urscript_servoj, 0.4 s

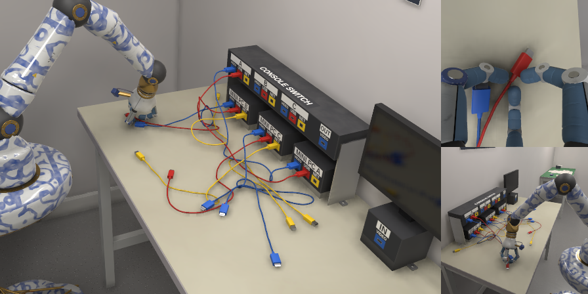R joints -18 37 -9 104 49 50 -63, 499 212 6, -7 49 -87, 80 55 25, 18, tips 0 -17 132, 15 8 133, -15 9 132. Torso joints 498. Base. Camera -51 -1284 909, 43 73 -53, 88 -47 7
servoj([-0.3097, 0.6377, -0.1525, 1.8120, 0.8482, 0.8689, -1.0990])
rq_move(222)
set_thumb([0.000, -0.017, 0.132])
set_index([0.015, 0.008, 0.133])
set_middle([-0.015, 0.009, 0.132])
set_torso([0.498])
set_base([0.000, 0.000, 0.0000])

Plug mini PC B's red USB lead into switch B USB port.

servoj([-0.3116, 0.6445, -0.1477, 1.8138, 0.8533, 0.8588, -1.1021])
rq_move(237)
set_thumb([0.000, -0.013, 0.133])
set_index([0.010, 0.006, 0.133])
set_middle([-0.010, 0.006, 0.132])
set_base([0.000, 0.000, -0.0001])
